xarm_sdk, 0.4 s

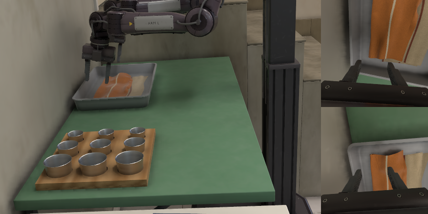R 562 -173 102, 19 0 -98, -98 0 -19, 60. L 561 123 102, 20 1 -98, -98 0 -20, 60. Base. Camera 208 1619 556, 8 -93 -36, -100 -6 -8
right.set_servo_cartesian([562.3, -172.9, 101.9, -169.0, 0.0, -89.9])
right.set_gripper_position(462)
left.set_servo_cartesian([561.3, 122.9, 102.4, -168.4, 0.3, -89.9])
left.set_gripper_position(465)
base.move(0.0, 0.0, 0.0)

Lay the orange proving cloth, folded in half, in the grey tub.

right.set_servo_cartesian([534.8, -172.7, 123.0, -168.8, 0.3, -89.9])
right.set_gripper_position(619)
left.set_servo_cartesian([535.4, 122.3, 123.3, -168.5, 0.2, -90.0])
left.set_gripper_position(614)
base.move(0.1, 0.1, 0.0)
